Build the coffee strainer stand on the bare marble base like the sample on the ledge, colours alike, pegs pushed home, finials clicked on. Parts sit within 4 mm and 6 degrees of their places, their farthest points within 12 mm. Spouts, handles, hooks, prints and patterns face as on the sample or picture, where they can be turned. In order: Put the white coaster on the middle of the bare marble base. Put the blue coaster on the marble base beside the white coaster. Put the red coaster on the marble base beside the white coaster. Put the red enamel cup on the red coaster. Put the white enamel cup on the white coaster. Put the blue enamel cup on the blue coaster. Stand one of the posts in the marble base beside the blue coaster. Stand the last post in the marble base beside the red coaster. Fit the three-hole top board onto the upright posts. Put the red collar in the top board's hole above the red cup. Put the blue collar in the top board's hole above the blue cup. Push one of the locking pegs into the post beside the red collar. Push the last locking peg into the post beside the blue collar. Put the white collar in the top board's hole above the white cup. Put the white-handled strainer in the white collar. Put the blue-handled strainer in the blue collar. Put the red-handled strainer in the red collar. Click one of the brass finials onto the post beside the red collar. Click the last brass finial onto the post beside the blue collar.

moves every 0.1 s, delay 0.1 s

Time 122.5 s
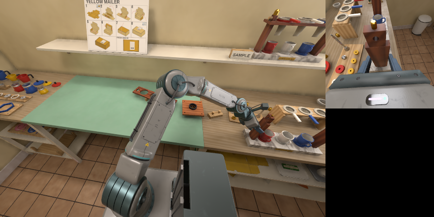C546 R638638349577563489484502401049e514565344 E417546

R500504500501500501500
R500500500501500500515
hold
hold
R500499499
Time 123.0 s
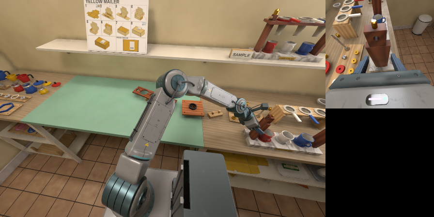C546 R637638349577563489484503401064e513564343 E417546

hold
hold
R493494501
R484487502
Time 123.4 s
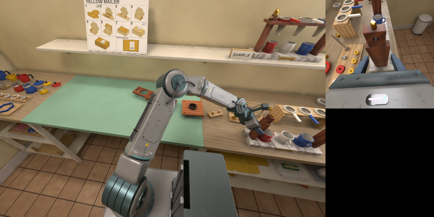C546 R637638348577563489484503401064e513564343 E417546

R472479505
R463475508499499501494
R456478515498497502500
R452486521498494503500e462477492
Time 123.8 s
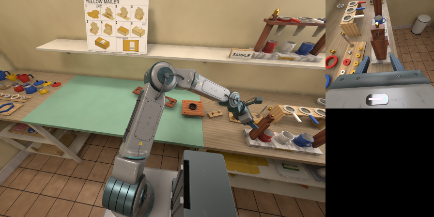C546 R624629351577564490485502401058e503557343 E417546

R451496526498491505500e467479490
R452501529497490506500e471483491
R452504531497489506500
R452505532497489506500
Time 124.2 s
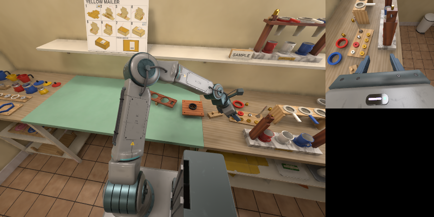C546 R601628364572569499501497400058e485547339 E417546

R452506531497489506500
R452506532497489506500
R452505532497489506500
R452505531497489506500
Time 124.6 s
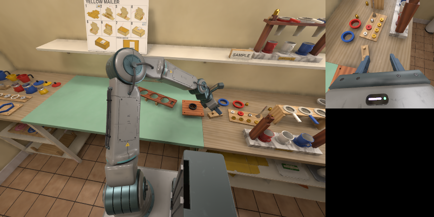C546 R580630378566575507518494402058e476543335 E417546

R452505531497489506500
R452505530497489506500
R452505531497489506500
R451505531498489506500
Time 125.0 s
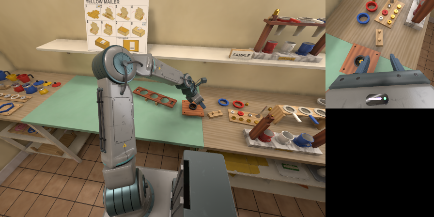C546 R560632391557581514534492406058e470541332 E417546

R451505531497489506500
R452505530497489505500
R452505531497489506500
R451505531497489506500
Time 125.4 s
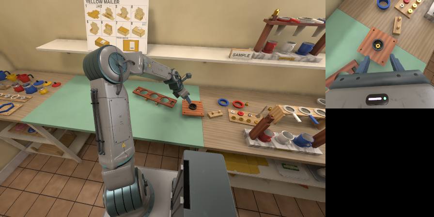C546 R539634404548586519550491414058e466541331 E417546

R451504531497489506500
R451505530497489506500
R451505530498489506500
R451505530498488506500
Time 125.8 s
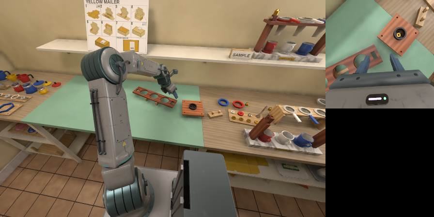C546 R521636416538590521562492422058e464542333 E417546

R451504530497488506500
R452505530497489506500
R451505530497489506500
R451505530497489506500
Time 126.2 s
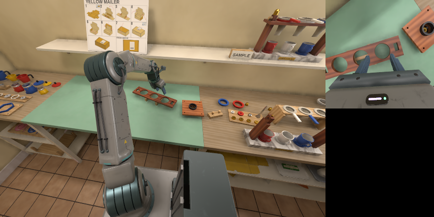C546 R497638430525594523576495436058e462548339 E417546

R452506530498489506500
R455511530498490505500
R466523526498492504500
R479533521499494503500
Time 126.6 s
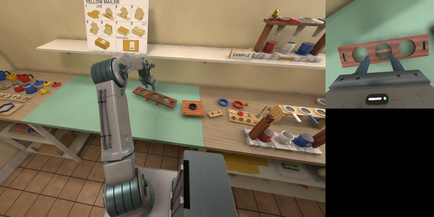C546 R479643442515596522585499447058e460558347 E417546

R493530514
R500521508500499501500
R501510502
R501503500
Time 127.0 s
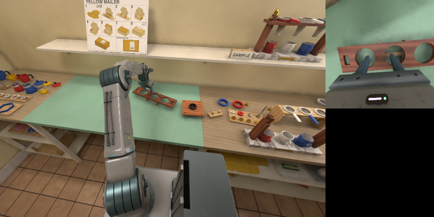C546 R477653447513597522586500450058e461565352 E417546

R500500499
R500500500
R500501500
R498506498
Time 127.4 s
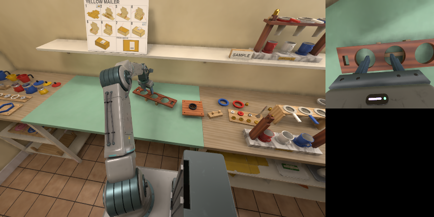C546 R477653447513597522586500450058e461565352 E417546

R497512496501499500500e501499500
R499517498
R502517501
R501511502
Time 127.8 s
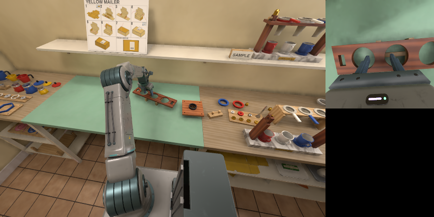C546 R476658446513596523587500450058e461565352 E417546

hold
hold
hold
R500500500500500500460
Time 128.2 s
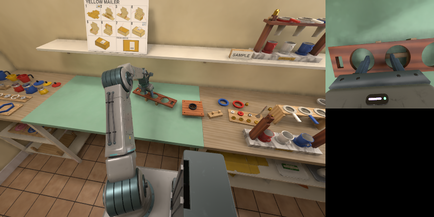C546 R476660446513596523587500450058e461567353 E417546

R500500500500500500460
R500500500500500500463
hold
R500498500
R500491500
